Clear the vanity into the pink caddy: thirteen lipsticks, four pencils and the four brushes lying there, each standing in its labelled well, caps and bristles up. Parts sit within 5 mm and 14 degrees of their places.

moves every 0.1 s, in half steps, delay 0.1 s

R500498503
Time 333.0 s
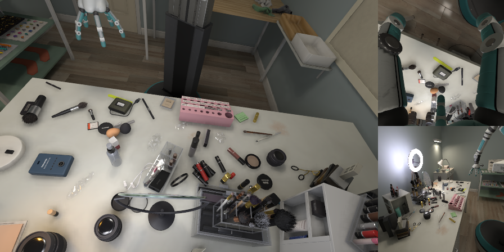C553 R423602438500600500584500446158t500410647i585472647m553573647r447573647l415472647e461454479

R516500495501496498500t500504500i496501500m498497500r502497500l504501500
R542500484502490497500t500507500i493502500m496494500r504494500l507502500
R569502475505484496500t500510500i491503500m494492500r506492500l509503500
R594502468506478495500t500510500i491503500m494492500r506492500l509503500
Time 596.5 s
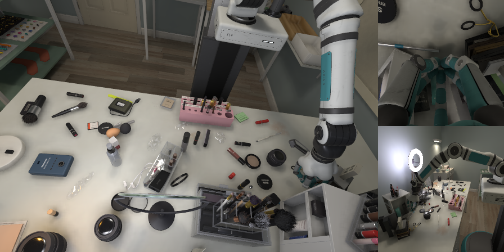C553 R632639300531593480582463456010t500487647i512496647m508511647r492511647l488496647e595520393

R496498502
R495498504
hold
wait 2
R502494504t500497500i503499500m501502500r498502500l497499500
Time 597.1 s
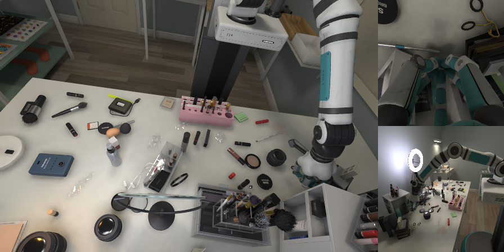C553 R632639300531593480582463456010t500487647i512496647m508511647r492511647l488496647e594520393

R504492508t500494500i506498500m503505500r496505500l494498500
R506492509503500500500t500491500i509497500m505508500r494508500l491497500
R506492509504502501500t500489500i511496500m507509500r493509500l489496500
R505494506507504500500t500489500i512496500m507510500r493510500l489496500
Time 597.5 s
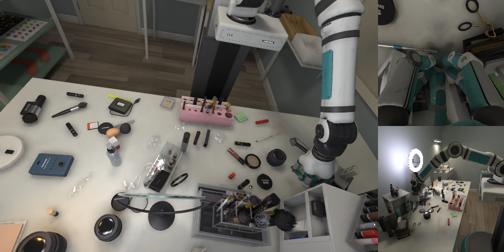C553 R633638301531593481582464455024t500479647i519494647m511516647r488516647l481494647e595519394

R502494507510506500500t500489500i512496500m507510500r493510500l488496500
R499496504512508501500t500489500i511496500m507510500r493510500l488496500
R499498504513510502500t500489500i511496500m507510500r493510500l488496500
R496500505515512506500t500489500i511496500m507509500r493510500l489496500
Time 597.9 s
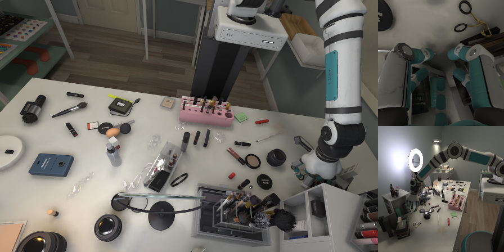C553 R634637302529595487579468448052t500465647i532489647m520528647r480527647l468489646e595520393

R495500504514512508500t500489500i511497500m507509500r493510500l489497500
R493502502513508510500t500489500i511497500m507509500r493509500l489497500
R492506504513506512500t500490500i510497500m507509500r494508500l490497500
R492506504510502517500
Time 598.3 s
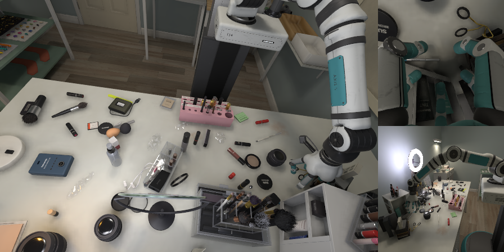C553 R632638303522597495577480439080t500451647i545485647m528538647r472539647l455485647e597525392

R495508504506498519500
R498510503502494517500m501501500
R499512502501494516500
R501510498500494513500
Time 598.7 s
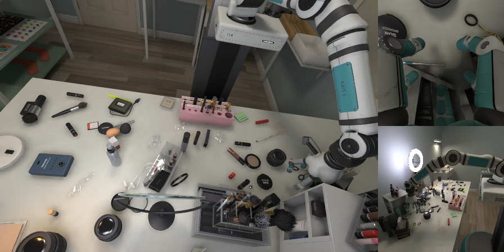C553 R631641303509600499580493440090t500447647i550484647m531543647r469542647l450484646e600530391

R505512496500496510500
R506512495500498507500
R508512496501498506500
R508512499
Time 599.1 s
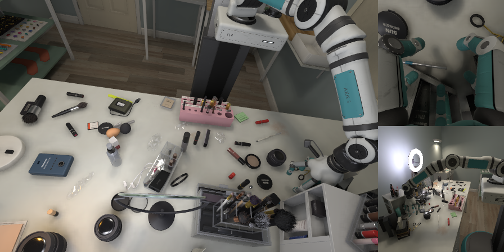C553 R633644302501600500582499442090t500447647i550484647m531543647r469543647l450484646e603537390

R508510499
R507508498
R506508499
R504506501
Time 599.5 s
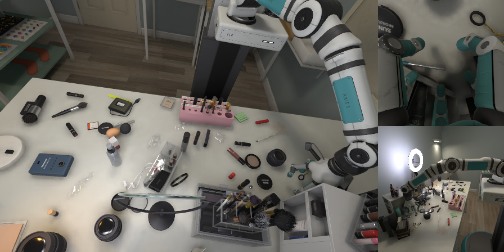C553 R635647301500600500582500443090t500447647i550484647m531543647r469543647l450484646e604543390

R503502502
hold
R499498502
hold
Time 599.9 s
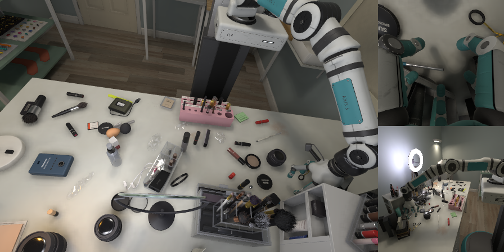C553 R635648301501600500582500443090t500447647i550484647m531543647r469543647l450484646e605545390

hold
R501520496497502500500
R503544490497506500500
R502548491
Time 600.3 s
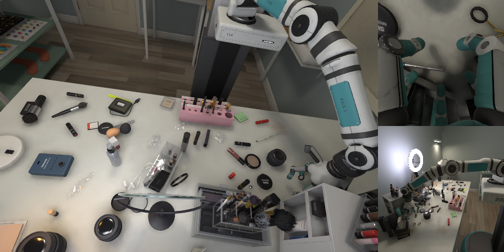C553 R636651300500600499581499442090t500447647i550484647m531543647r469543647l450484646e605547390

R501538496
R497526500
R498518503
R498508503
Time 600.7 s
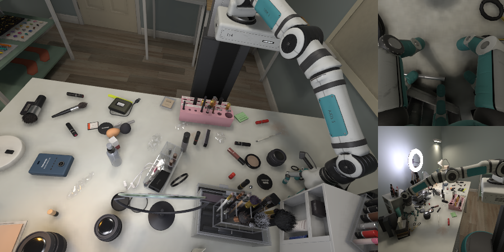C553 R636659299500600499580499441090t500447647i550484647m531543647r469543647l450484646e605561390

Rt500502500i498500500m499499500r501499500l502500500
R497498508502498501500t500503500i496501500m497497500r503496500l504501500
R496496512503494500500t500507499i491503499m494492499r506492499l509503499
R495496514505492496500t500510498i487504498m492489498r508489497l513504498
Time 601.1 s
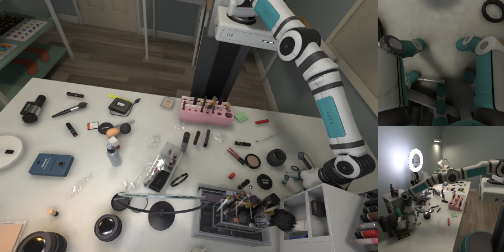C553 R636661299500600500581500442086t500449647i548484647m530541647r470541647l452484646e605563390

R492496514507494498500i491503498m495492498r506492498l509503498
R492496514506494499500t500509499i490504498m494491498r506491498l510503498
R495494514504494498500t500499502i504499502m502503502r498503502l497499502
R495494514507494498500t500497502m503504502
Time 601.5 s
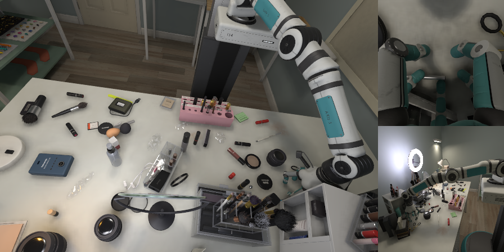C553 R635660302501600504584501446061t500460645i536488644m522530644r478530645l464488644e604562390

R495496514507494498500t500499501i504499502m502503502r498504502l496499502
R494496515506494499500t500501500
R494496515506496499500t500502500i498501500m499499500r501499500l501500500
R495496514507496498500i497501499m499498499r501498499l502501499
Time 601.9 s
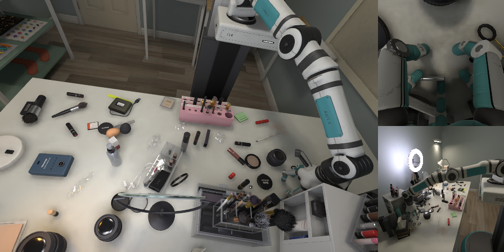C553 R634660304502600509586503450068t500458647i540487647m525534647r475534647l460487647e604561390

R493496512t500505499i493502498m496494498r504494498l507502498
R492496514506498499500t500509498i489503497m493490497r507490497l512504497
R492496514507498498500t500506498i492502498m495493498r505493498l508502498
R492498514t500507498i491503498m494493498r505492498l509503498
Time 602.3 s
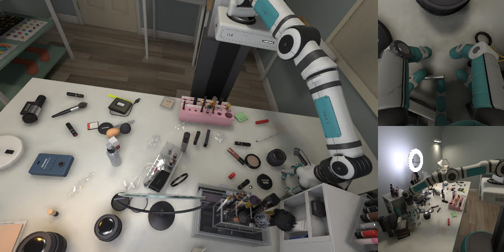C553 R633660306503599514587504452052t500465645i532490645m520527645r480527645l468490644e603562389

R493496512504500498500t500499501i503499502m502503502r498503502l497499502
R495496514504502498500t500500502i502500503m501502503r499501503l498499503
R494498515503504500500t500498501i501500501m501501501r499501501l498499501
R493496512503504500500t500504499i493502498m496494498r504494498l506502498
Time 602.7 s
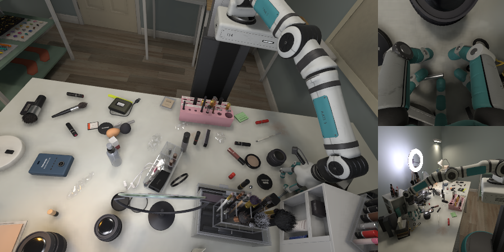C553 R632660309505598517587504451051t500466646i531490646m520527646r480527646l469490646e602560389

R493498512503504500500t500505498i492502497m495493497r505493497l508503497
R493498512503504500500t500507498i491503497m494492497r506492497l509503497
R493496512503504500500t500499501i502499502m502502502r498503502l497499502
R494496508t500500502i503499503m502502503r498503503l497499503
